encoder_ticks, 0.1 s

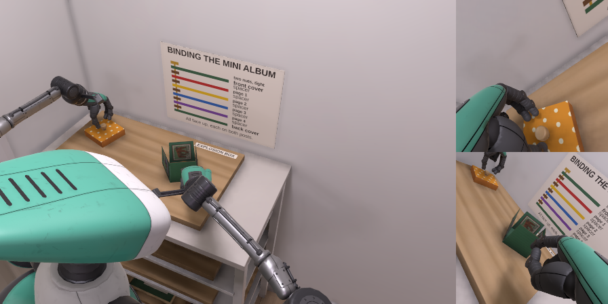R joints 91 17 -76 114 51 -63 42, 425 178 122, 13 21 -97, 52 82 25, 0, tips 32 78 94, 29 110 122, 6 40 64, -10 38 59, -22 38 54. L joints 96 109 -83 90 85 -54 12, 411 676 88, 2 1 -100, -88 -47 -2, 39, tips 15 -19 125, 24 -73 125, 6 -73 125, -10 -40 66, -21 -39 60. Torso joints 172. Base. Camera 15 -431 925, 50 56 -66, 76 -65 2
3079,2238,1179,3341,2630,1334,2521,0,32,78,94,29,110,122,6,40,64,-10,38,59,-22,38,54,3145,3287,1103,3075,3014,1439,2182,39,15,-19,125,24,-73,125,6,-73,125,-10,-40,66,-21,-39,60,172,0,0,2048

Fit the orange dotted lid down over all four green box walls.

3079,2238,1180,3342,2630,1334,2521,0,32,78,94,29,110,122,6,40,64,-10,38,58,-22,38,54,3135,3292,1081,3080,3014,1470,2187,20,15,-30,125,24,-61,125,6,-61,125,-10,-40,67,-21,-39,60,172,0,0,2048
